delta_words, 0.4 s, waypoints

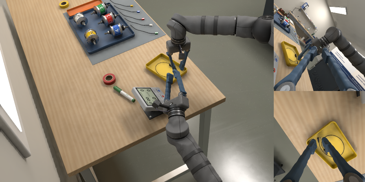R 65 1041 1039, -4 100 1, -97 -3 -23, 18. L 34 910 867, 2 -20 98, 74 -66 -14, 17. Camera 1088, -9 75 66, 99 12 0

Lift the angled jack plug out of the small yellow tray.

R left 1 down 4 away 1 tipaway 0 L down 1 tipaway 0
